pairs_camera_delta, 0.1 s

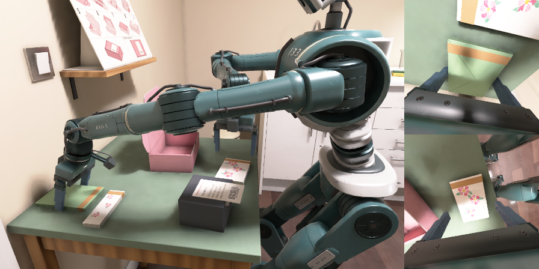R 104 48 825, 2 93 38, 94 11 -32, 104. L -367 168 733, -31 86 40, -18 36 -91, 99. Base. Camera 1217, -2 -93 -37

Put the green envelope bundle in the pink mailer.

R: position x=+0 y=+0 z=+0 | L: position x=+2 y=-4 z=-2 rotation rx=+0.0 ry=+0.5 rz=+0.2 grip=-7 | base forward=+0 left=+0 turn_left=+0.0
